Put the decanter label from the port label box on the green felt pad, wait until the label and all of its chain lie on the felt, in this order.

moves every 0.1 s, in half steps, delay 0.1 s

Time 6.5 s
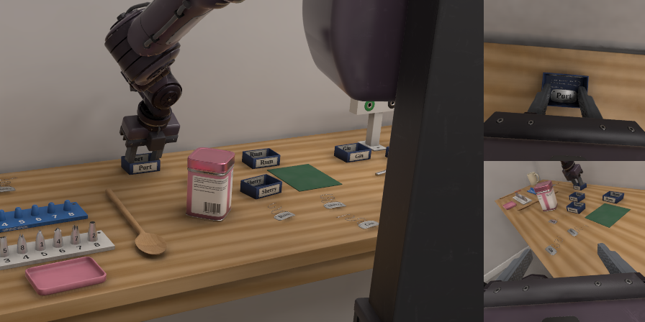C520 R593631609408539506513514598110e678540559 L454654653480591537588500548046e465567553

hold
L499506498
L497504497500500500497
hold
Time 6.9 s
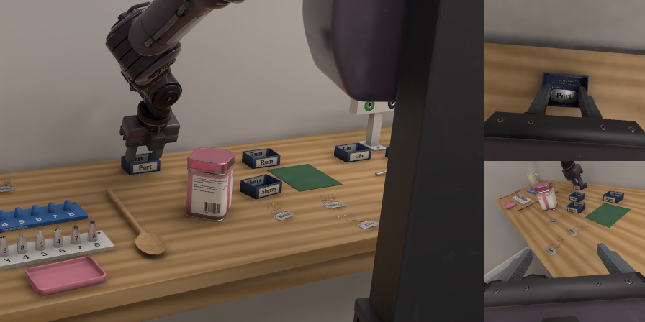C520 R593632609408539506513514598110e678540559 L454654653480591537588500548046e465567553

hold
hold
L500502497
L500496497
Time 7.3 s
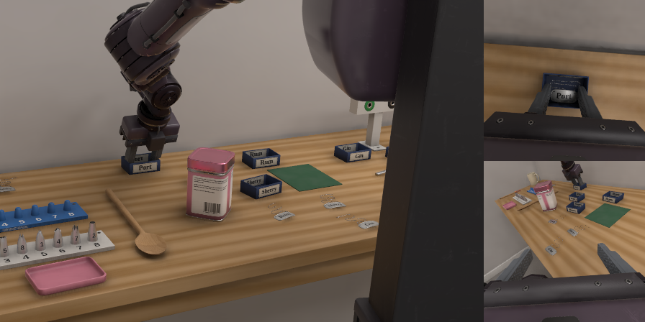C520 R593631609408539506513514598110e678540559 L454654653479590537588500548045e465567553

L499488498
L497472500
L497460500
L497460500
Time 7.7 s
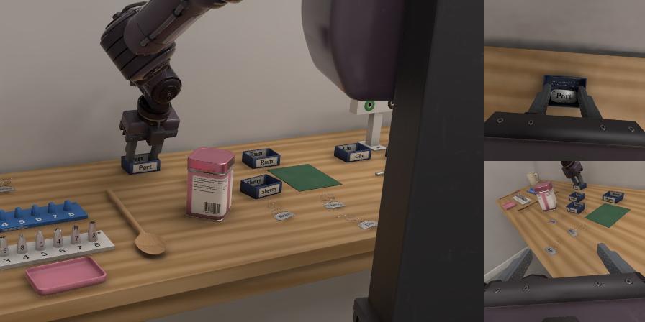C520 R593631609408539506513514598110e678540559 L454650653479591537588500548045e463566552

L498464501
L498472501
L499482498
hold
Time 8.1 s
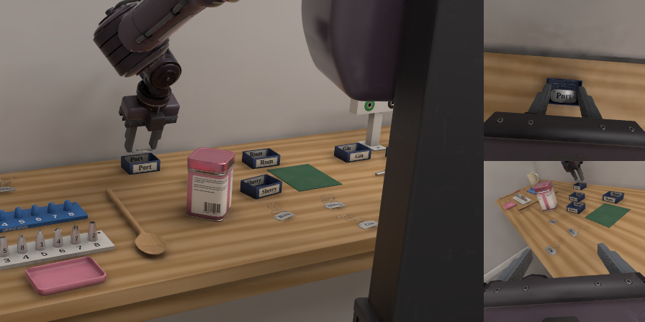C520 R593631609408539506513514598110e678540559 L453644654479591537588500548045e461565551

L500496497
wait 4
L499498496
hold
L499498496
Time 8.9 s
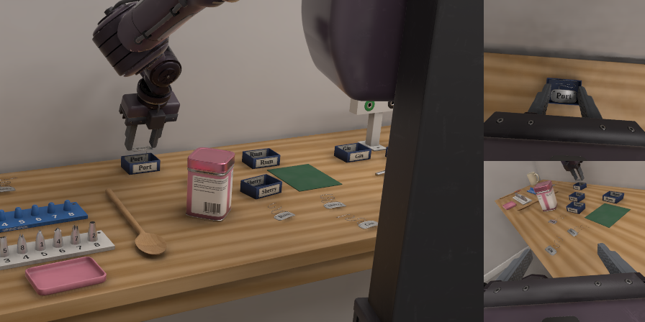C520 R593631609408539506513514598110e678540559 L454643654480591537588500548045e460564551

hold
hold
L500488497
L499474496501502502500
L499452496504504502500
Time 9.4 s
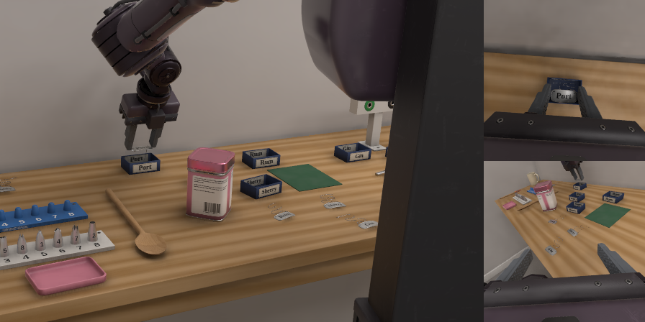C520 R593631609408539506513514598110e678540559 L453642654479591537588500548045e460564551

L499432496505504503500
L500412497508504503500e481492487
L499400498508506503500e482490489
L502394499508506503500
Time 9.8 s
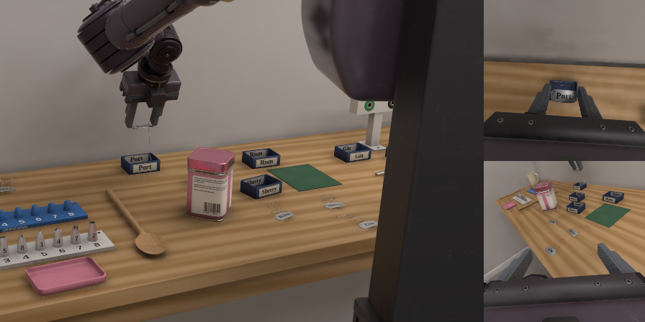C520 R593631609408539506513514598110e678540559 L454628654479588542589500545045e455563547

L510396499508506503500
L540416500504510502500
L571438502501512502500
L593464504498516501500
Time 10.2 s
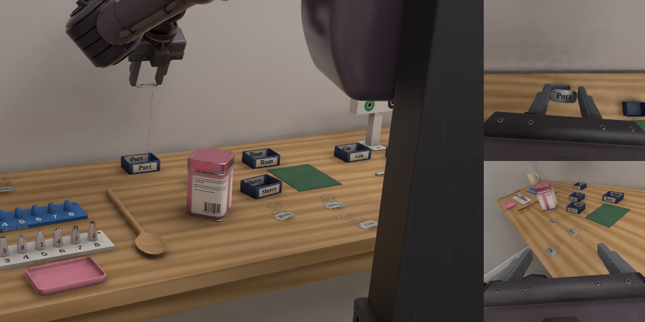C520 R593631609408539506513514598110e678540559 L457606654479585548592500540045e452560547

L605488504497518500500
L607498505497518500500
L609500503497518500500
L606498503497518497500
